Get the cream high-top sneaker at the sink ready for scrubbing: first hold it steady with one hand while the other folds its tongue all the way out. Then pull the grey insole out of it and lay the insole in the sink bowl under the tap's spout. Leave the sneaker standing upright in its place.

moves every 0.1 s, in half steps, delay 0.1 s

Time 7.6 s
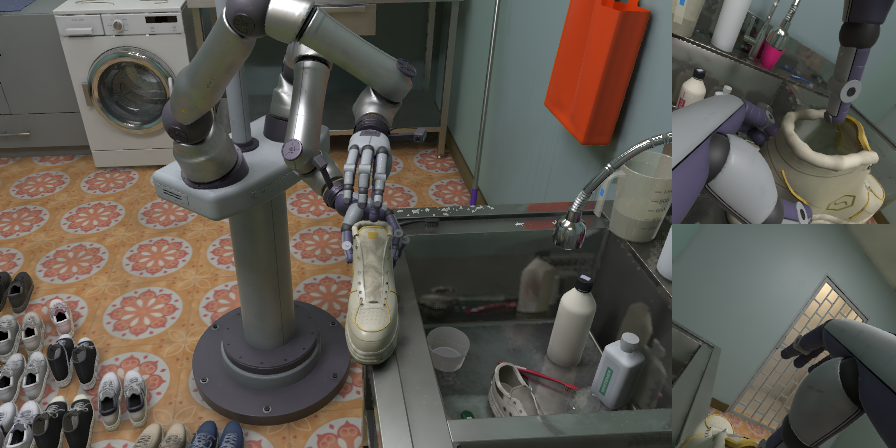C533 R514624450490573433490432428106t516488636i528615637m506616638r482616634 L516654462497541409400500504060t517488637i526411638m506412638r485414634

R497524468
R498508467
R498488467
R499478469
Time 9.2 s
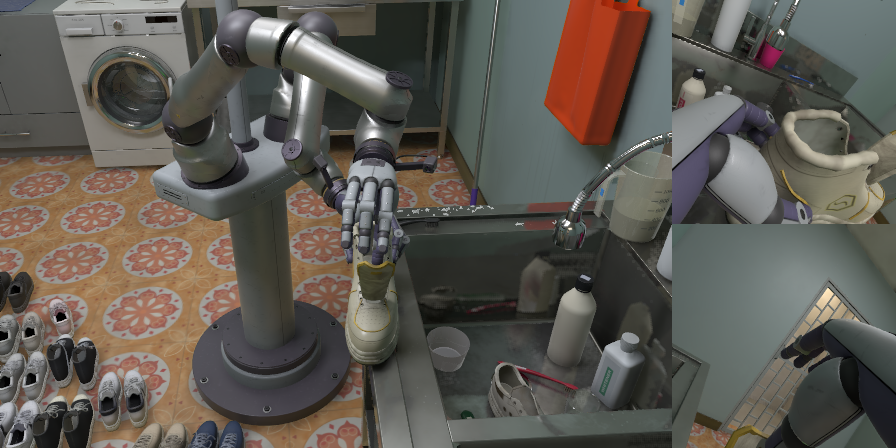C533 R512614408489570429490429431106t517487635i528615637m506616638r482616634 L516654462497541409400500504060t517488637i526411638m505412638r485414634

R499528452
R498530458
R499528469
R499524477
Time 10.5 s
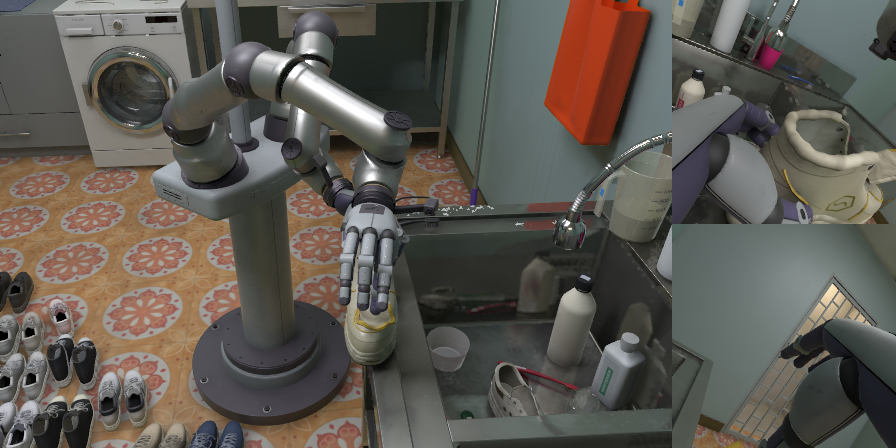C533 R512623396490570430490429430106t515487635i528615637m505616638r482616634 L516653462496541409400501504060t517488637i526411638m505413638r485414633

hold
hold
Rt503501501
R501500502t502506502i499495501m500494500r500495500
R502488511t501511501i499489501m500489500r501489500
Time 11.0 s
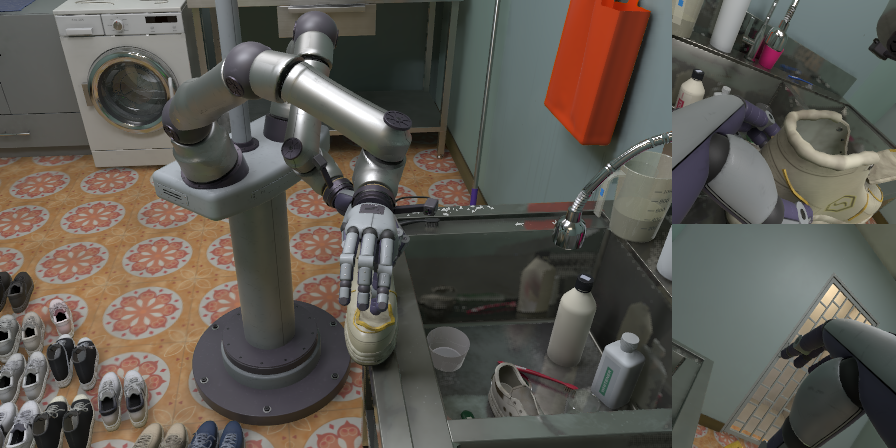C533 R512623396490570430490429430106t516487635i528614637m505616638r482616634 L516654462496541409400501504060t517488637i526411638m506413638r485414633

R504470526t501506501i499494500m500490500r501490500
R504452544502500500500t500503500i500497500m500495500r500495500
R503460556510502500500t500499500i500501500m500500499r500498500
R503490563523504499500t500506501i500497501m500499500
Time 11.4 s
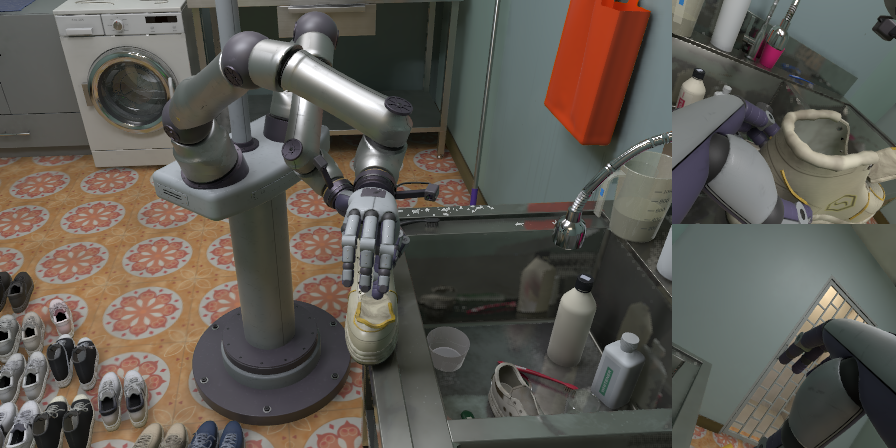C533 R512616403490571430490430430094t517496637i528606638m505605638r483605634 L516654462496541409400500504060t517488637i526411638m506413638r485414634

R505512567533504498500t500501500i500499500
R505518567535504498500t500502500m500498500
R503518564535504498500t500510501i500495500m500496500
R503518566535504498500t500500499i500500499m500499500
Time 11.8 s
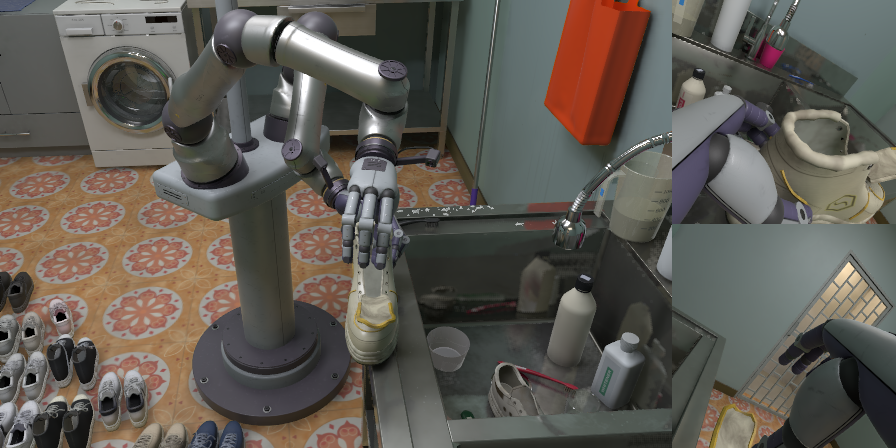C533 R513619418489585449487448416089t517499637i527605638m506604638r483605634 L516654462496541409400500504060t517488637i526411638m506413638r485414634

R501516564535504498500t500501500i500499500m500499500
R503518564535504498500t500496499m500502500
R503516563535504498500
R502516562535502498500
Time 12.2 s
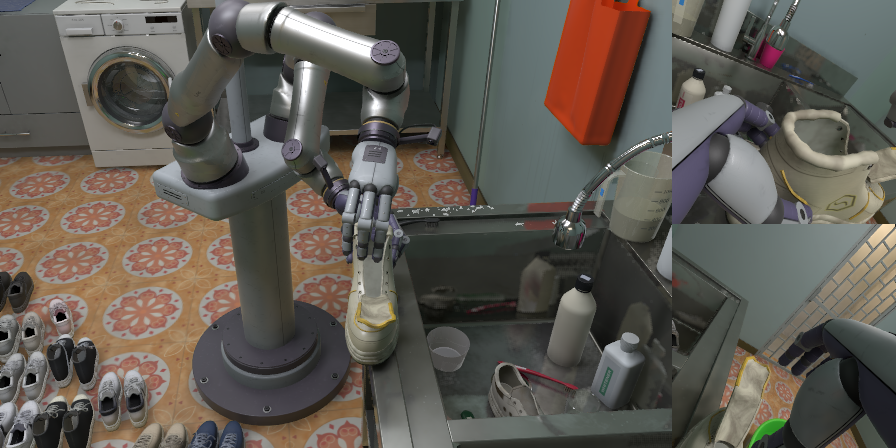C533 R514623433489596473484471406086t517500637i527603638m506603638r483605634 L516654462496541409400500504060t517488637i526411638m506413638r485414634

R502516562535502498500
R501516558533502498500
R501514546527502498500
R500510533518502500500
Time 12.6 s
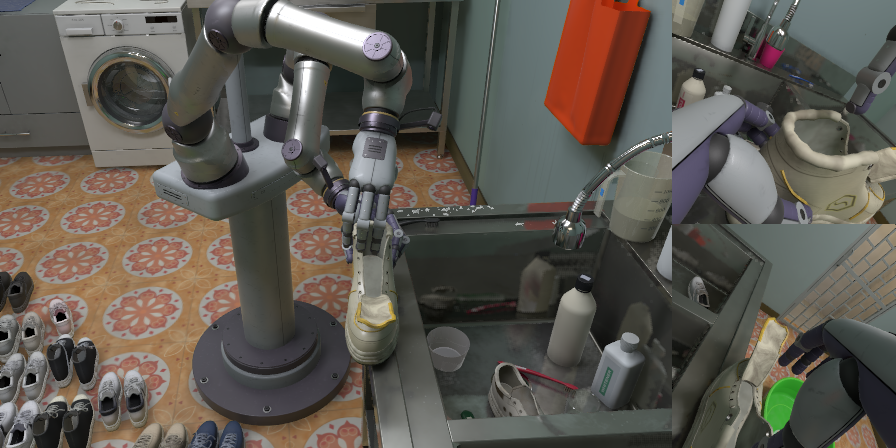C533 R514627447490599497483495402087t517499637i527603638m505604638r483605634 L516654462496541409400500504060t517488637i526411638m506413638r485414634

R502506519512500501500
R500502508506500499500
hold
hold
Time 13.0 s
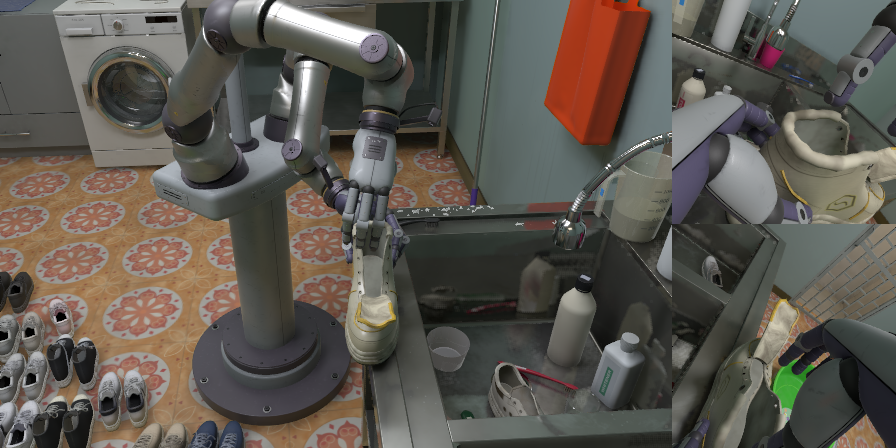C533 R514628451490599505482503402087t517499637i527603638m505604638r483605634 L516654462496541409400500504060t517488637i526411638m506413638r485414634

hold
Ri499490501m500513499r499510499
Ri499487501r499512498
Ri499489501m500513498r499510498
Ri499490500m500513497r499507499
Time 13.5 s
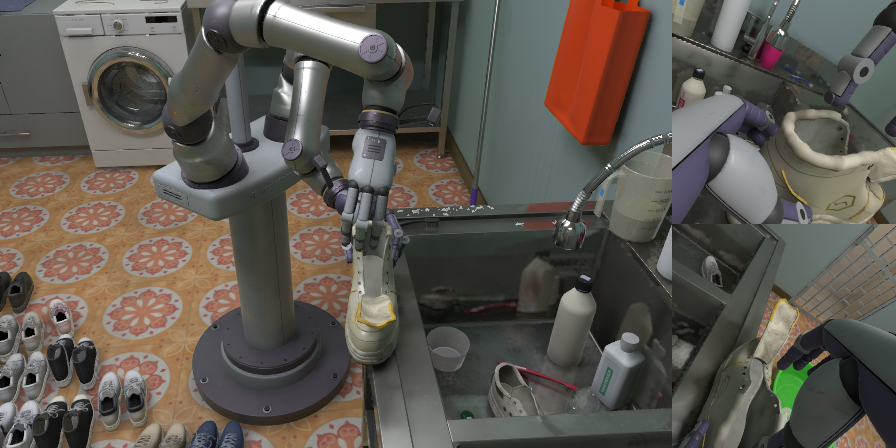C533 R514628451490599504482503402088t517500637i526592639m506615637r482614633 L516654462496541409400500504060t517488637i526411638m506413638r485414634

Ri499491500m500513497r500505499
Ri499491500m500513496r500505499
Ri499492500m500513495r500504499
Ri499492500m500513495r500504500
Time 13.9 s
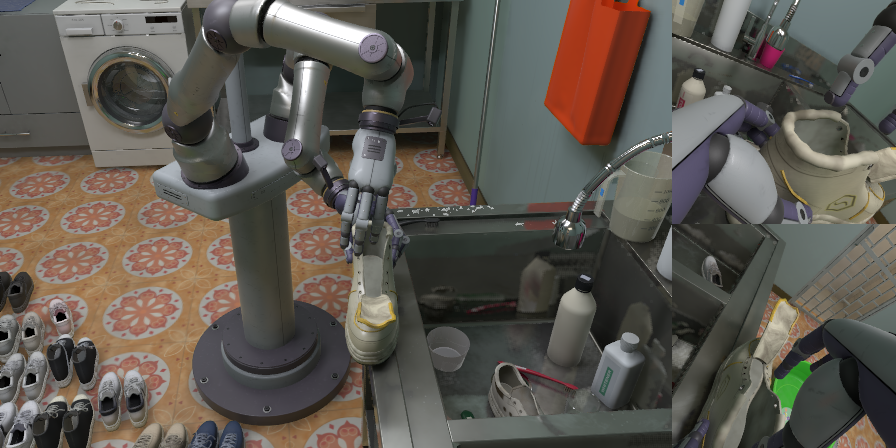C533 R514628451490599504482503402090t517500637i525581640m506632633r482621631 L516654462496541409400500504060t517488637i526411638m506413638r485414634

Ri499491499m500512494r500503500
Ri499491499m500510495r500503500
Ri499491499m500507497
Rm500505498
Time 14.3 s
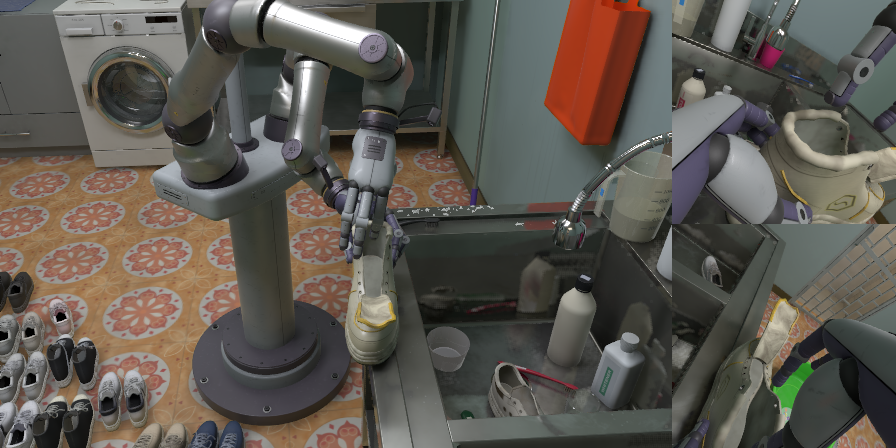C533 R514628451490599504482503402092t517500637i524570639m505647626r481626631 L516654462496541409400500504060t517488637i526411638m505413638r485414634

R500502500m500505498
R498514500m500505498
R496530499m500504498
R496542501m500504498
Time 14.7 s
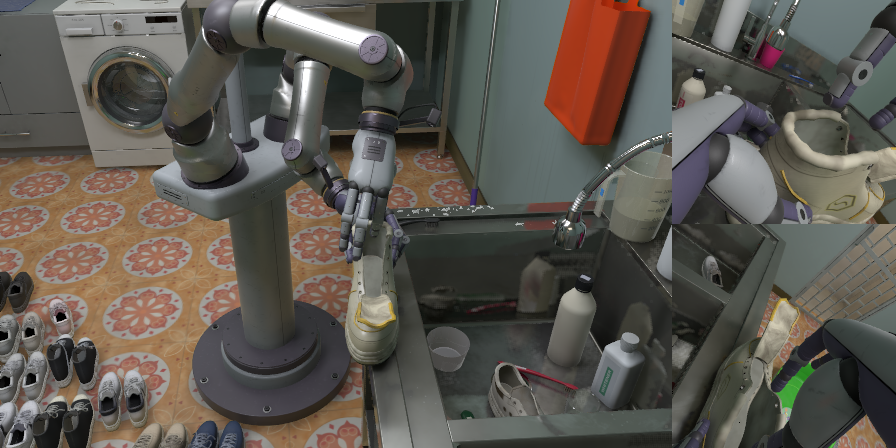C533 R514630451490599504482503402093t517500637i524565638m506654623r481626631 L516654462496541409400500504060t517488637i526411638m505413638r485414634

R498548501m500504498
R497550503m500504498 Lt503468494i499517497m500511497r500503500
R497548505m500504497
R499546506m500504497
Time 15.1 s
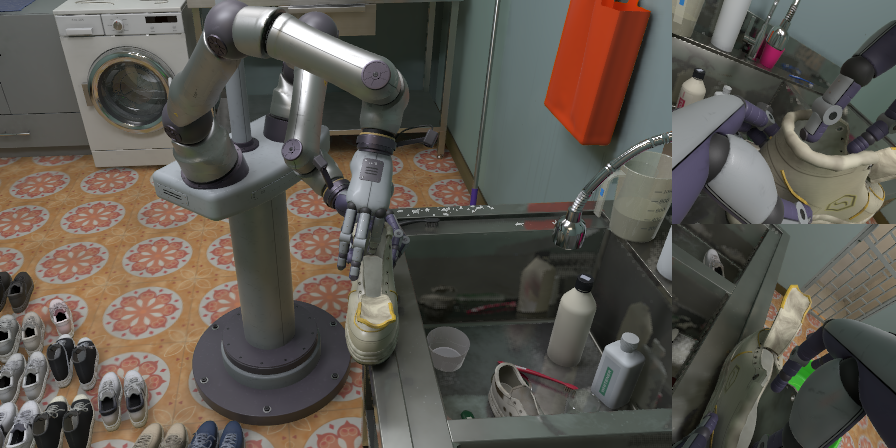C533 R513640451490599505482503402096t517500637i524565638m506659621r481626631 L516654462496541409400500504060t517488637i526411638m506413638r485414634

R499544506m500504497
R497540505m500503498
R495536503m500503498
R496534501m500503498
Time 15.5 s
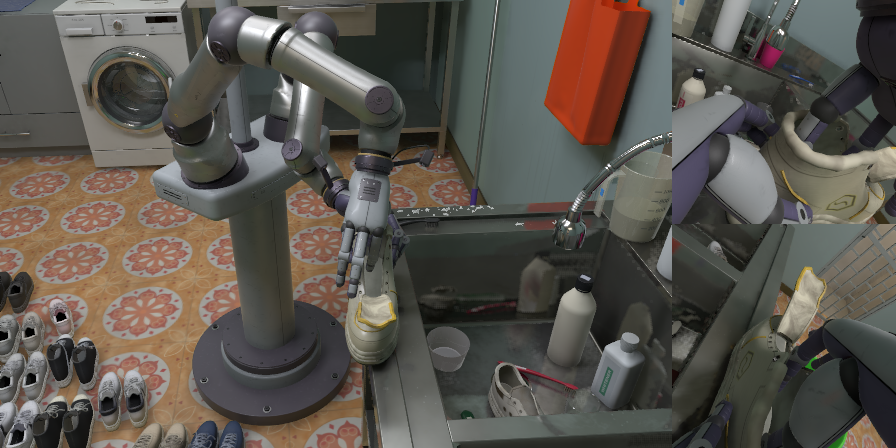C533 R513650452490599505482503402097t517501637i524565638m506663617r481626631 L516654462496541409400500504060t517488637i526411638m506413638r485414634

R498532501m500504497
R498530501m500504496
R496526501m500504496
R498518500
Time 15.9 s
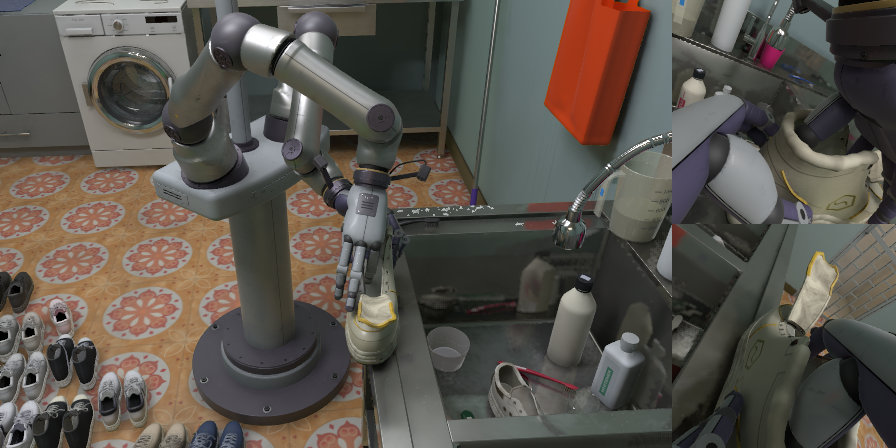C533 R512656453490599505482503402099t517501637i524565638m506668613r481626631 L516654462496541409400500504060t517488637i526411638m506413638r485414634

hold
Rm500501499
Rm500501498
Rt501507500
Rt502519501
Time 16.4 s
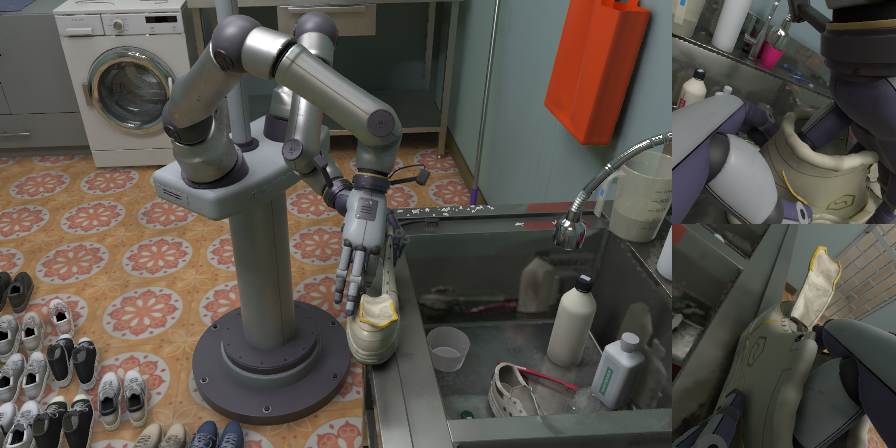C533 R512657452490599505482503402099t517502637i524565638m506671609r481626631 L516654462497541409400500504060t517488637i526411638m506413638r485414634

Rt503522501
hold
R498508500
hold
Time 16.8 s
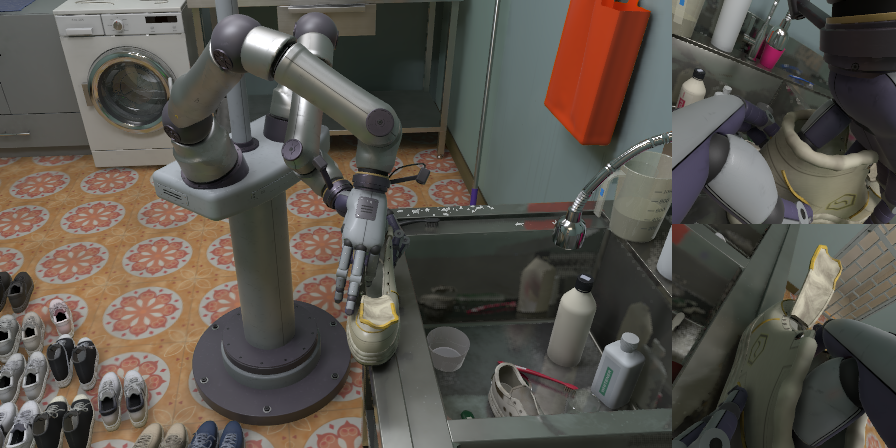C533 R512657453491599506482504402090t518512638i524566638m505672609r481626631 L516654462497541409400501504060t517488637i526411638m505413638r485414634

hold
hold
hold
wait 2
Rt502511498
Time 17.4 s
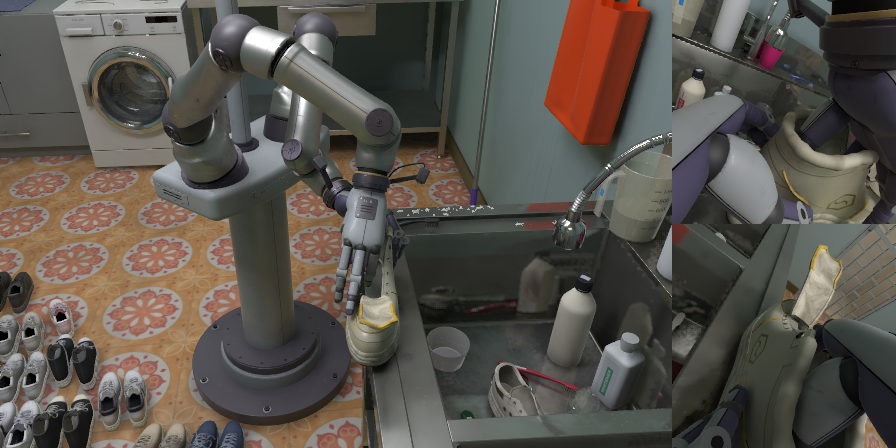C533 R512657453491599506482504402087t518515639i524566639m506672609r481626631 L516654461497541409400501504060t517488637i526411638m505413638r485414634

Rt502517500
Rt504527496
Rt504526496
Rt505527494
Rt504523494
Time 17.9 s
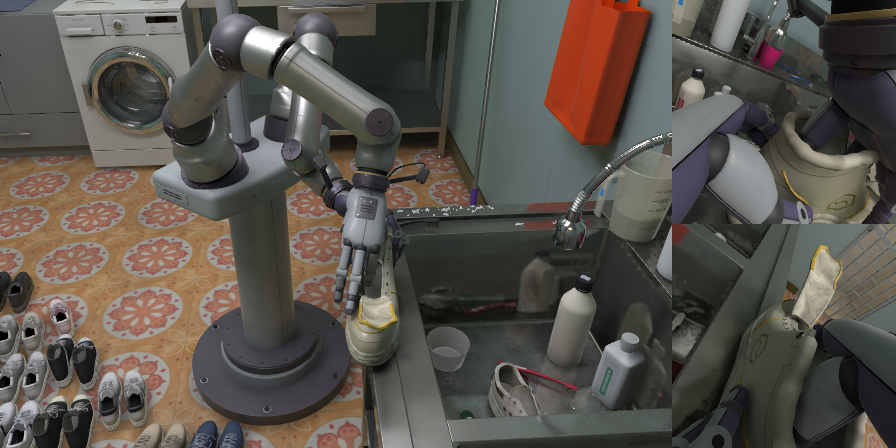C533 R512657453491599506482504402069t519534637i524566639m506672609r481626631 L516654461497541409400501504060t517488637i526411638m505413638r485414634

Rt504520494
Rt503520493
hold
Ri500498499
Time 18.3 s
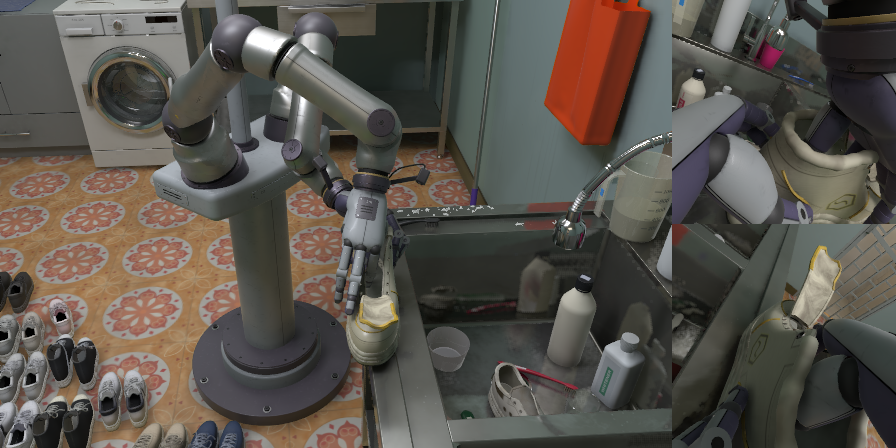C533 R512657453490599504482503402050t523554632i524568639m506672609r481626631 L516654462497541409400501504060t517488637i526411638m506413638r485414634

Rt502509496
hold
hold
Ri499493499
Ri499490497
Ri499489497 Lt501468494i499517498r500504500
Ri499489496
Ri499489497
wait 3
Ri499488496
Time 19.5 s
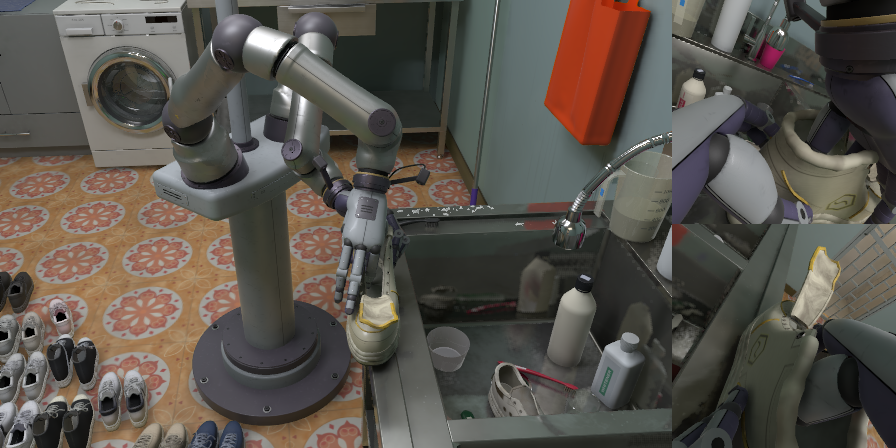C533 R512657453490599504482502402048t523555632i524568639m506672609r481626631 L516654462497541409400501504060t517488637i526411638m506413638r485414634

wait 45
R498498500
R500486498
R502474499
R504462499i499489496
R504452499i499489496
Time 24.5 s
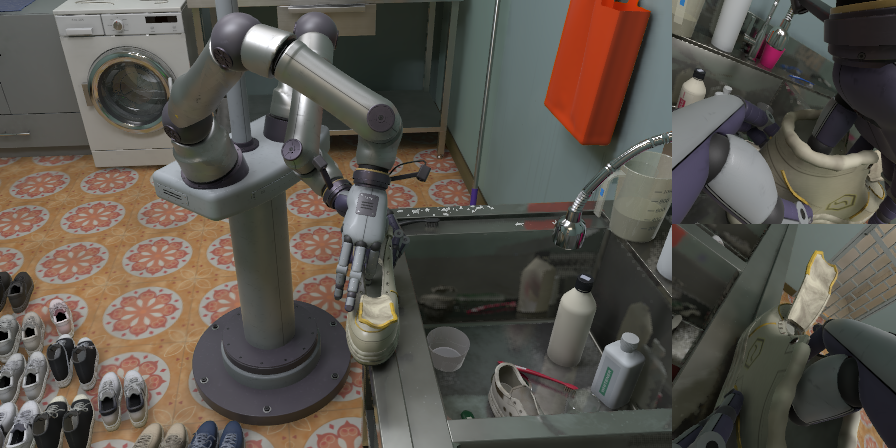C533 R512653453490599504482503402048t523555632i524569639m506672609r481626631 L516654462497541409400500504060t517488637i526411638m505413638r485414634

R504444499i499489497
R504438501i499490497
R504436501
R504436501i499489497
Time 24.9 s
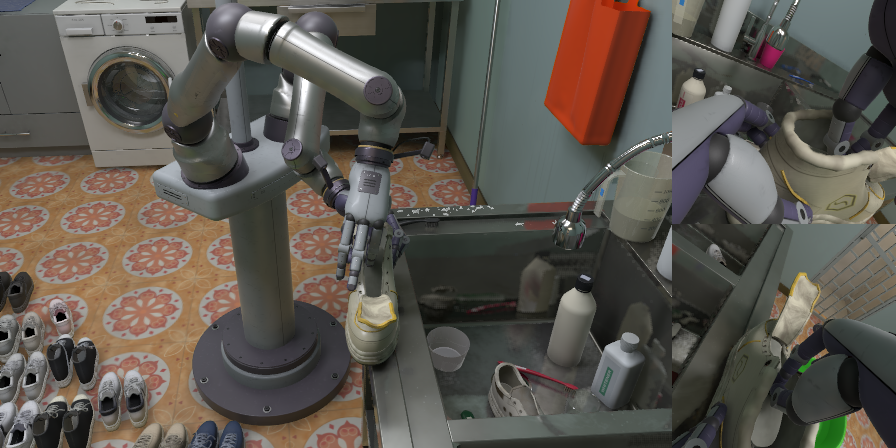C533 R513640453490599504482503402048t523556632i524569639m505672609r481626631 L516654462496541409400500504060t517488637i526411638m506413638r485414634

R502438500
R500448500
R500466500
R502482500i499488497
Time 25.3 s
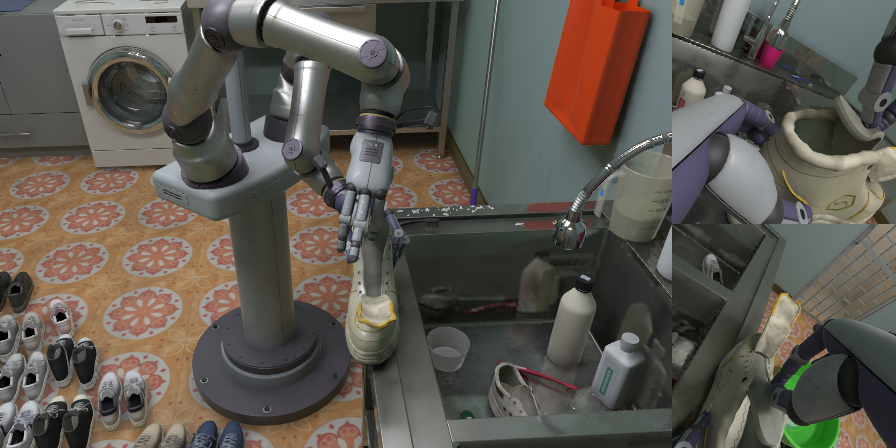C533 R513629453490599505482503402048t523556632i524569639m505672609r481626631 L516654462496541409400500504060t517488637i526411638m506413638r485414634

Lt501468494i500517498m500510498r500505499
R500500500i499488496
Ri499488496
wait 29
Lt502468494i500517498r499504499
Li500517498r499504499
R500494500 Li500517498r499504499
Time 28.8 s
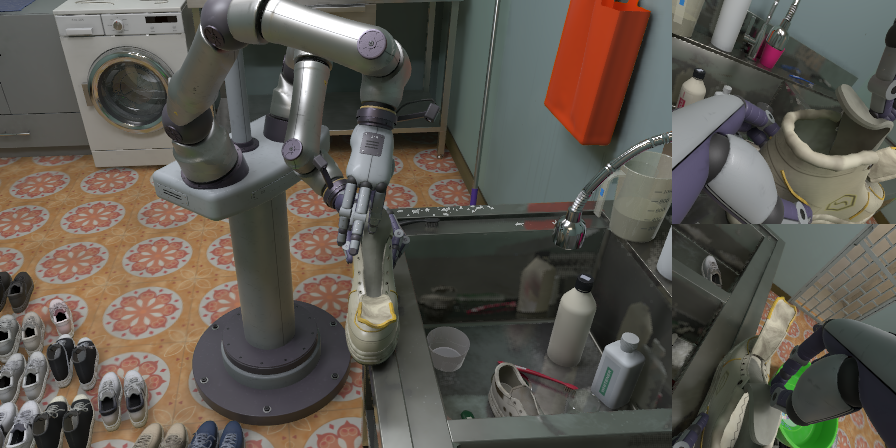C533 R513627453490599504482503402048t523556632i524568639m505672609r481626631 L516654462496541409400500504060t517488637i526411638m505413638r485414634

R501478504498498500500 Li500517498r499504500
R502460509496498501500 Li500517498r499504500
R503440511494500501500 Li500517498r499504500
R503428515494500501500 Li500517498r499505499
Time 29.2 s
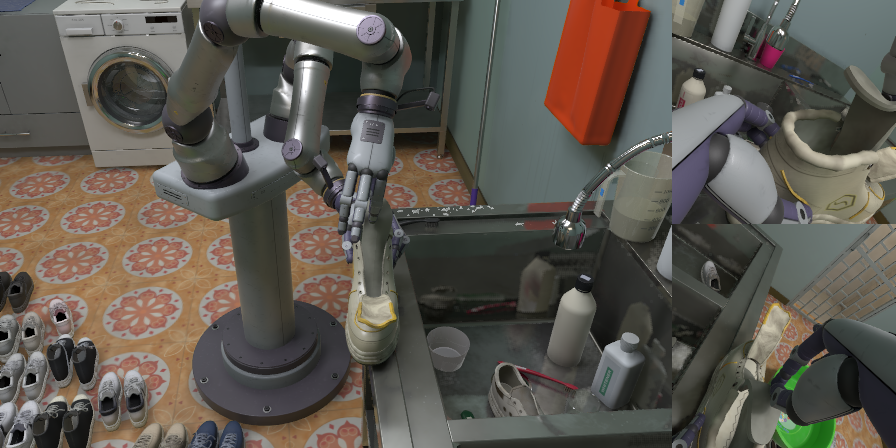C533 R514619454490600502483500401048t523556632i524568639m505672609r481626631 L516654462497541409400500504060t517488637i526411638m505412638r485414634

R502424517493500502500 Li500517498r499505499
R504424517493500502500 Li500517498r499505499
R505422515494498501500i499488496 Li500517498r499504500
R510426517492494500500 Li500517498r499504500
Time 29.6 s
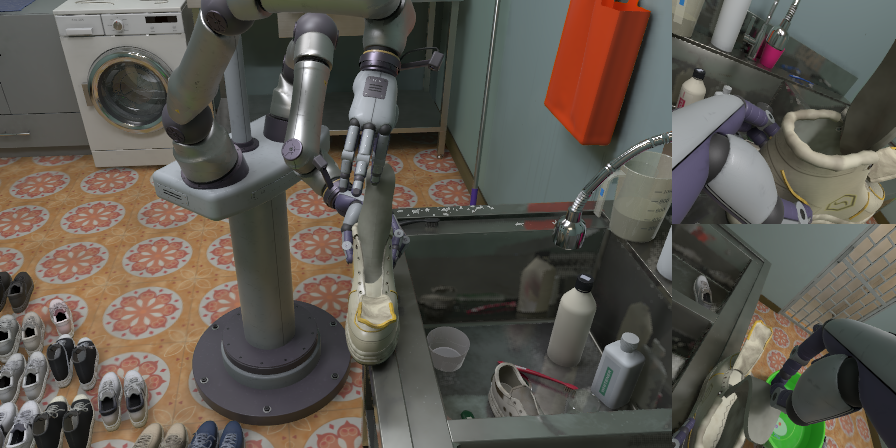C533 R514602458489599497483495402048t523556632i524568639m506672609r481626631 L516654462497541409400500504060t517488637i526411638m506412638r485414634

R526438521490484498500 Li500517498r499504499
R538456521487476495500 Li500517498r499505499
R543472519485472492500 Li500517498r499505499
R545484517488470491500 Li500517498r499504500
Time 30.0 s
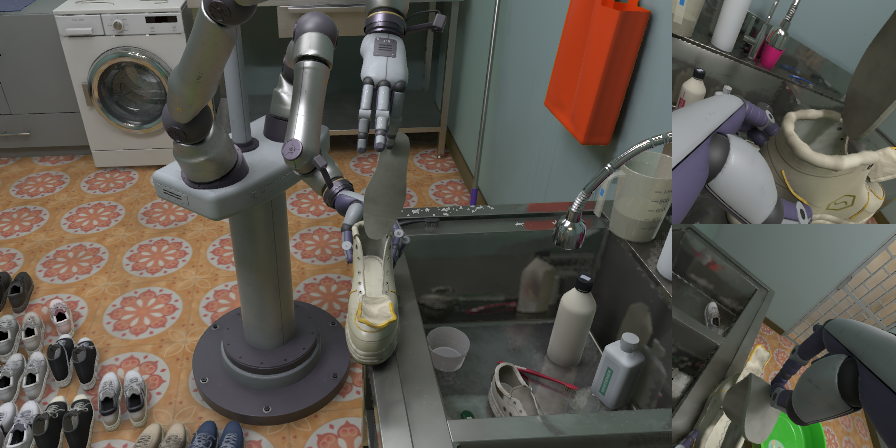C533 R522592462494599486499486401048t523556632i524568639m506672609r481626631 L516654462497541409400500504060t517488637i526411638m506412638r485414634

R544490515490470491500 Li500517498r499504500
R540492514490474491500 Li500517498r499504500
R528494511494480492500 Li500517498r499505499
R517496506497488495500 Li500517498r499505499
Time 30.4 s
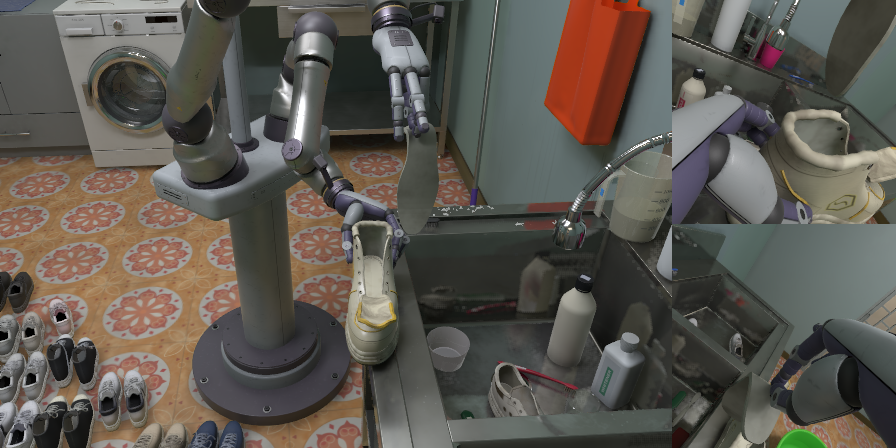C533 R530589464503598479517478404048t523556632i524568639m505672609r481626631 L516654462497541409400500504060t517488637i526411638m506412638r485414634

R508498502 Li500517498r499505499
R504500501498498500500 Li500517498r499504499
Li500517498r499504499
R500500500500500500500 Li500517498r499504500
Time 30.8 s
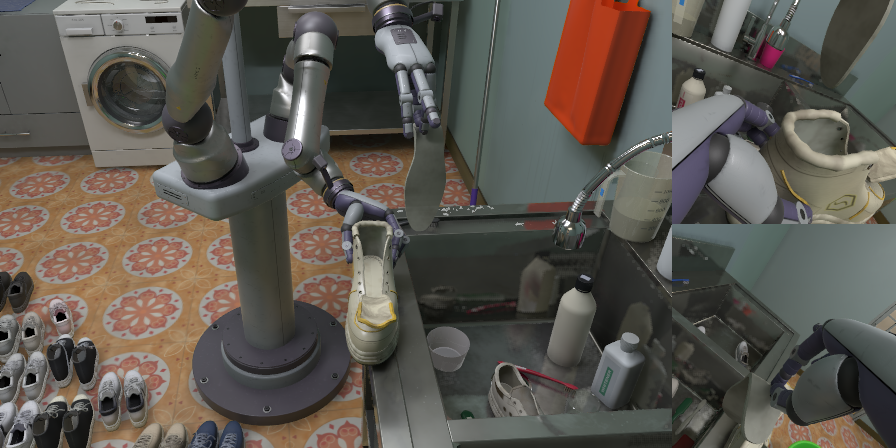C533 R531589465504597478519477405048t523556632i524568639m505672609r481626631 L516654462496541409400500504060t517488637i526411638m505412638r485414634

R498500500 Li500517498r499504500
Li500517498r499504500
Li500517498r499505499
Li500517498r499505499
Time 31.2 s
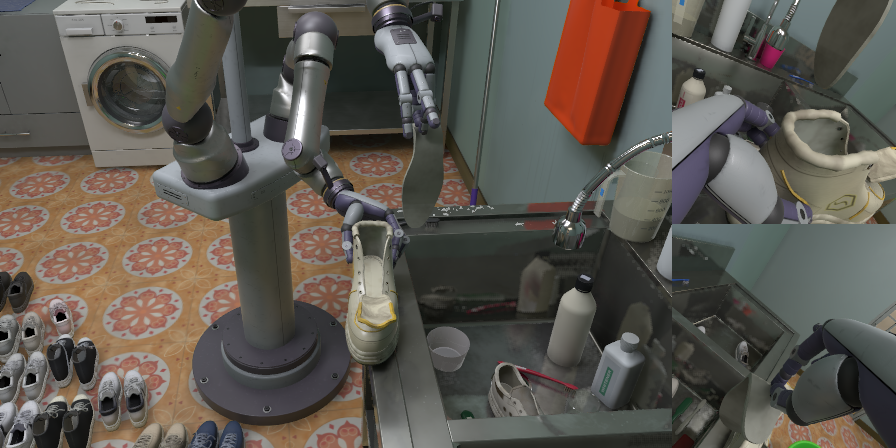C533 R531589464504597478519477404048t523556632i524568639m506672609r481626631 L516654462497541409400500504060t517488637i526411638m505412638r485414634

Li500517498r499505499
Li500517498r499504500
Li500517498r499504500
Li500517498r499504500
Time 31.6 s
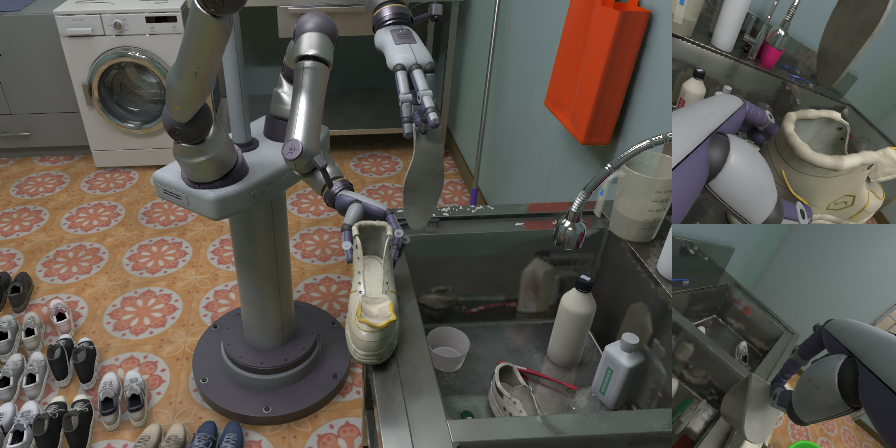C533 R531589464504597478519477404048t523556632i524568639m506672609r481626631 L516654462497541409400500504060t517488637i526411638m505412638r485414634

Li500517498r499505499
Li500517498r499505499
Li500517498r499505499
Lt502471495i500515498m500509498r499504499
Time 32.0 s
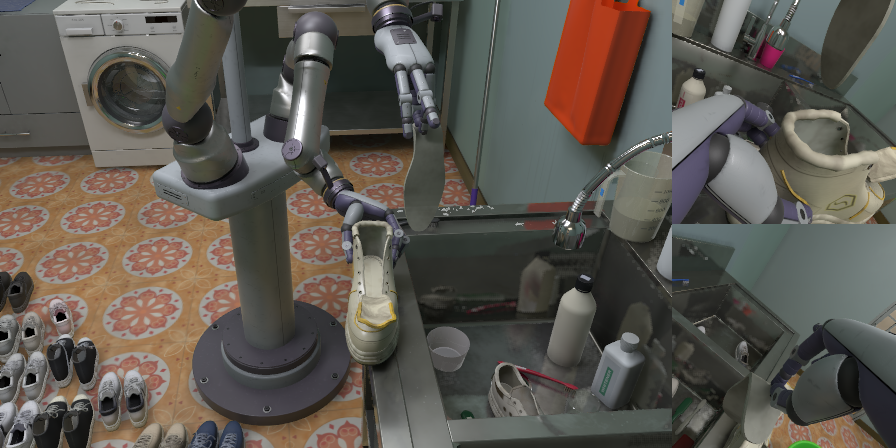C533 R531589464504597478519477404048t523556632i524568639m506672609r481626631 L516654462496541409400500504060t517488637i526411638m505412638r485414634

R507512498500498500500 Lt501487499i500507499m500504499r500502500
R514528495501492502500 Lt500501500i500499500m500499500r500499500
R523546491501488502500 Lt500501500i500499500m500499500
R529558489501486502500 Lt500501500i500498500m500498500r500498500
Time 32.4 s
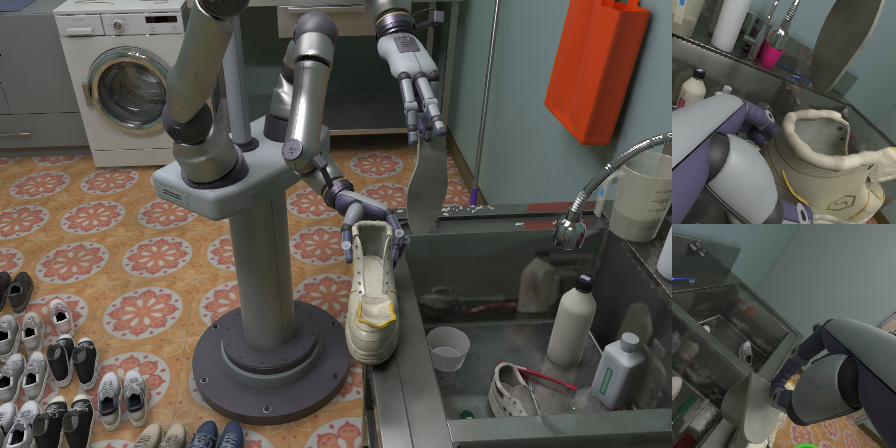C533 R534595463504598478524478405048t523556632i524568639m505672609r481626631 L516654462497541409400500504064t517490637i526409638m506411638r485413634

R534568488503484505500 Lt500501500i500498500m500498500r500497500
R532566487503484505500 Lt500503500i500496500m500496500r500496500
R530568485501484502500 L500496510t500508500i501492500m500491500r499489500
R530568487501484502500 L500488525t500511500i501487500m500486500r499484500
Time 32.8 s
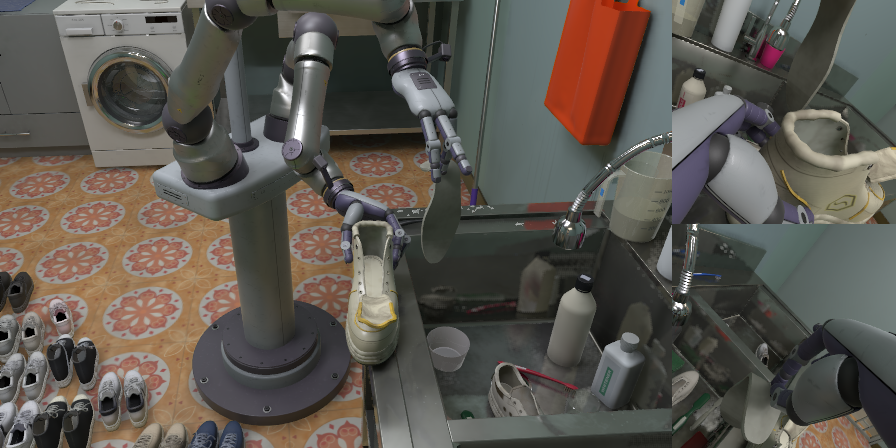C533 R541609461503598481536481409048t523556632i524568639m505672609r481626631 L516654463497541409400500504072t517494637i527404638m506406638r484407634

R530570487501484502500 L502480542t500514500i501488501m500484500r498483500
R532570487503486503500 L503474554t500509500i501491500
R530570487503486503500 L505470567500498500500
R532568487502484500500 L505470573500496500500
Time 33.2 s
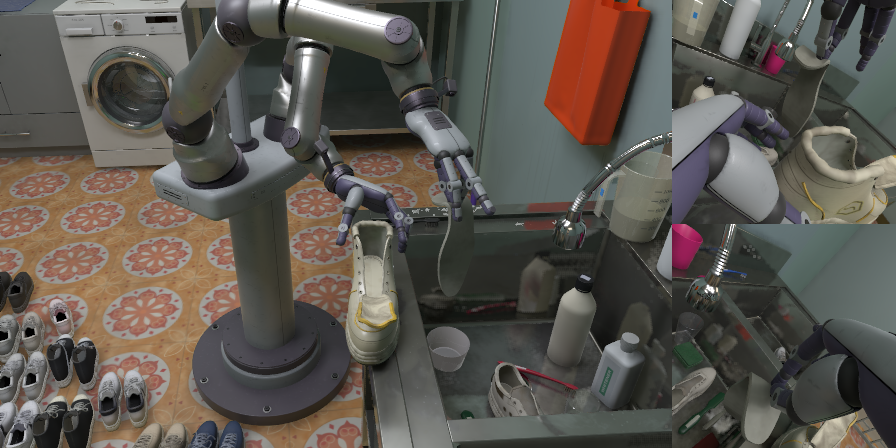C533 R548625458503599483547484413047t523556632i524568639m506672609r481626631 L517649474497541409400500503100t517507637i528391638m506391638r483391634

R529566489500484500500 L508468580500494500500
R531570489500484500500 L512464587500490500500
R535576490500480500500 L514462594500486500500
R541586491500478500500 L516464594500486500500
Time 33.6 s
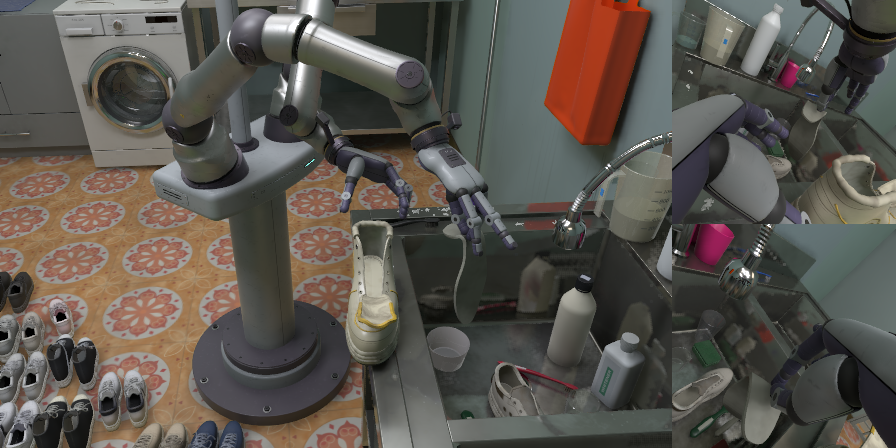C533 R555640456504599484558484420047t523556632i524568639m506672609r481626631 L519641493503541409400500497100t517507637i528391638m505390638r483390634

R548592495500474500500 L516462596500486500500
R554594499498472500500 L516464596500486500500
R557588503495470497500 L514464594500486500500
R564586509493468494500 L514464594500486500500
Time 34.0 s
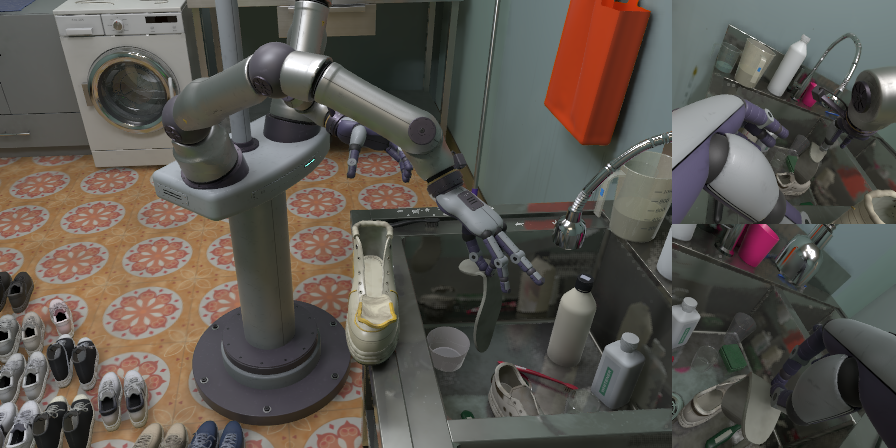C533 R567660455507598483573483434047t523556632i524568639m506672609r481626631 L522633514512540409401500487100t517507637i528391638m505390638r483390634

R567576514490466491500 L514462594500486500500
R570568519486466490500 L516462594502486500500
R571552523484468488500 L514464594502486500500
R572546527482470488500 L514464594500486500500
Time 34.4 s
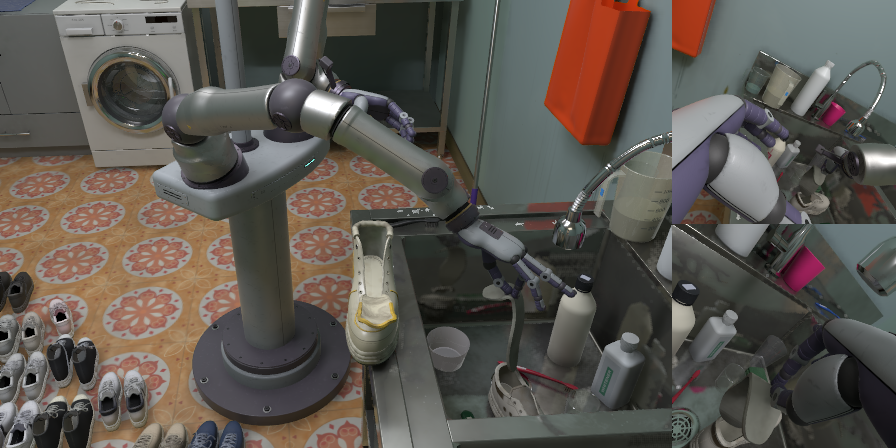C533 R582675459518596477586474456047t523556632i524568639m505672609r481626631 L526625535521541411403500477100t517507637i528391638m506390638r483390634

R575538532480470487500 L515464592500486500500
R574530536479470487500 L514466586500486500500
R557540526482480489500 L510474568500490500500
R541562516487490495500 L508480551500492500500
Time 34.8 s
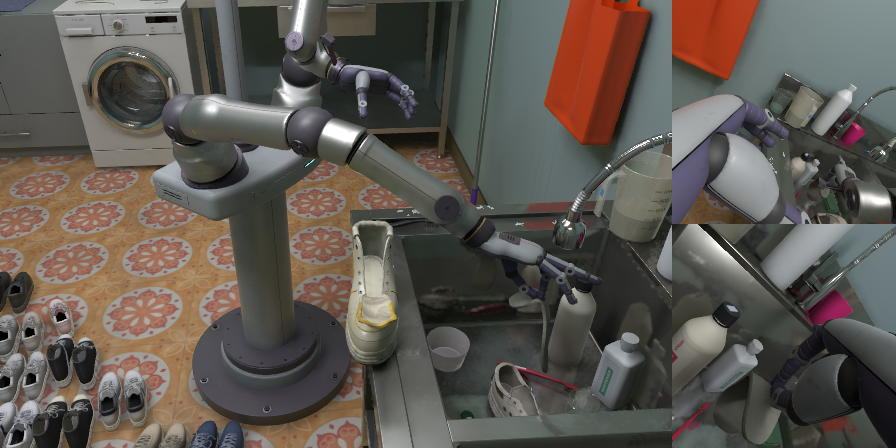C533 R597683465531590468590462478047t523556632i524568639m506672609r481626631 L529618553529541413405500468100t517507637i528391638m506390638r483390634

R522576503494500501500 L506490528
R508572494498506501500
R502574492497506503500 L500500500
R498570493497504505500
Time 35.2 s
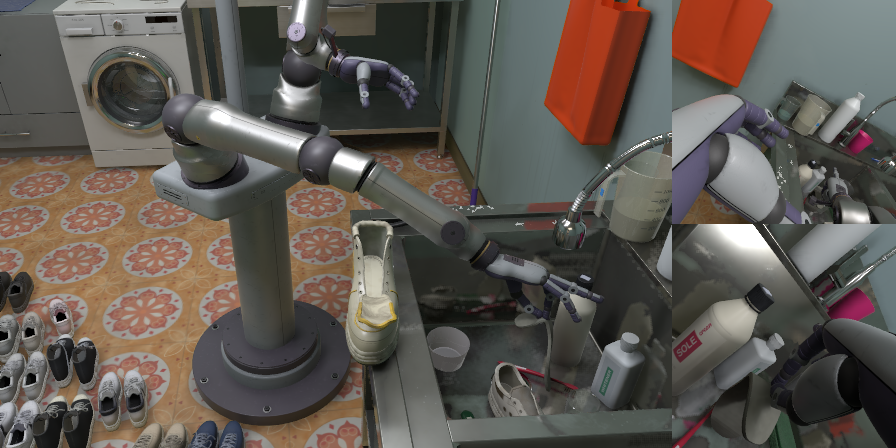C533 R599699465528589465590462477048t523556632i524568639m505672609r481626631 L529617557531541414406500466100t517507637i528391638m506390638r483390634

R489560493497502505500
R483550492494500507500
R481544493492500508500
R479542495492498508500
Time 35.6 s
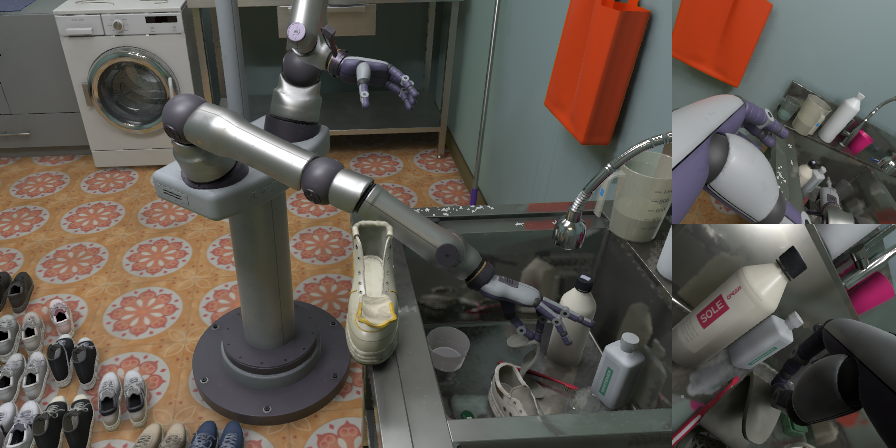C533 R596711464523589461592467478047t523556632i524568639m506672609r481626631 L529617556531541414406500466100t517507637i528391638m506390638r483390634

R479534495493498511500
R474530496493500513500
R472526495492502515500
R474520496492502515500
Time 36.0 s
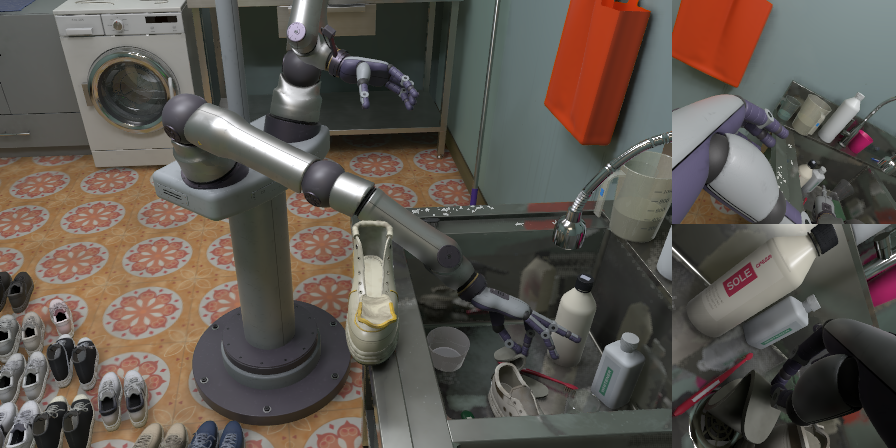C533 R590717462516589456594473480047t523556632i524568639m505672609r481626631 L529617556531541414406500466100t517507637i528391638m505390638r483390634

R472522495492500515500
R474518496493500513500
R474518496493502513500
R478516497495502513500
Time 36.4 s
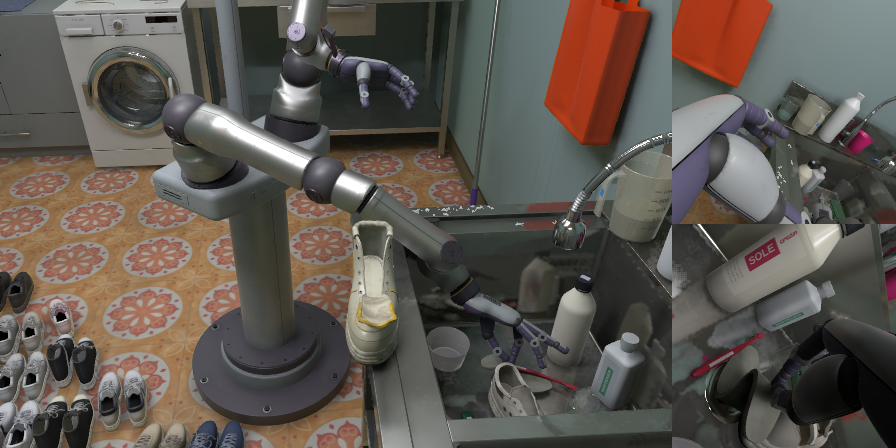C533 R584722461507587451596482481047t523556632i524568639m506672609r481626631 L529617556531541414406500466100t517507637i528391638m505390638r483390634

R484512498496500509500
hold
hold
hold
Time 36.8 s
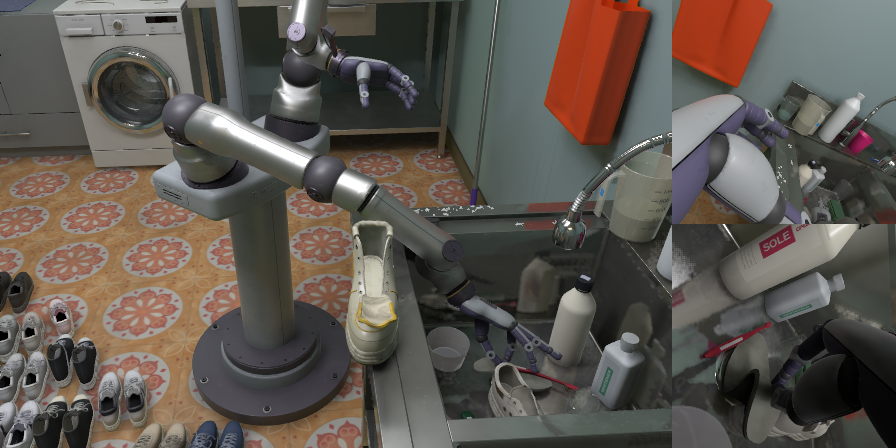C533 R582723461503586450597485481047t523556632i524568639m505672609r481626631 L529617556531541414406500466100t517507637i528391638m506390638r483390634

Rt499485505i501505500
Rt499483505
Rt499483504
Rt499485502i501505500
Rt499485501i501505500
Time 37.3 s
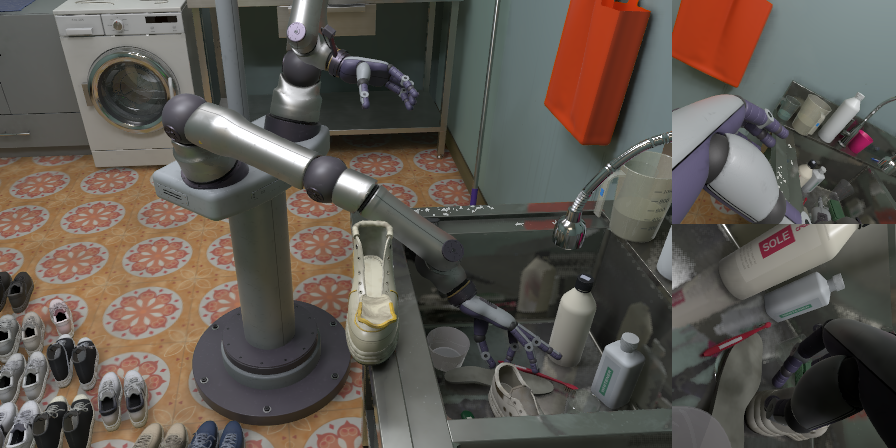C533 R582723461503586450597485481067t522539636i524573639m506672609r481626631 L529617556531541414406500466100t517507637i528391638m506390638r483390634

Rt498485500i501505499
Rt498486500i501505499
Ri501506499
Ri501506500
